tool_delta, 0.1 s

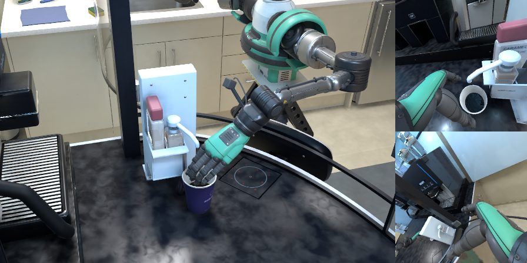R -144 443 1545, 33 36 -87, -94 18 -29, 96, tips 15 -12 123, 21 106 124, 4 106 125, -13 107 122, -28 104 102. L 32 737 905, -24 93 26, 73 0 68, 96, tips 15 12 123, 21 -104 125, 4 -106 125, -13 -107 122, -28 -105 102. Camera 902, 1 58 82, 100 -1 0

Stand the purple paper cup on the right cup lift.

R500500500 L500500500t501500500i500498499m500500501r500500500l500500501
